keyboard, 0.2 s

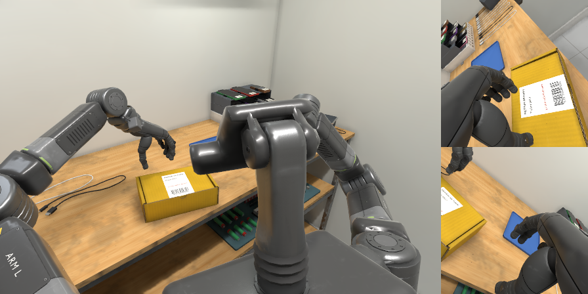R 91 380 693, -16 97 20, -60 -26 75, 69, tips 15 5 125, 24 89 125, 7 89 125, -10 40 66, -21 39 59. L -172 404 667, 1 100 2, -76 3 -65, 65, tips 15 -7 124, 21 -87 125, 4 -87 125, -12 -87 122, -27 -90 109. Base. Camera 1384, 1 47 88, 100 -3 0

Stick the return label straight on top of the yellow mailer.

L> a29 r13 s33 i1 q7 l1 z5
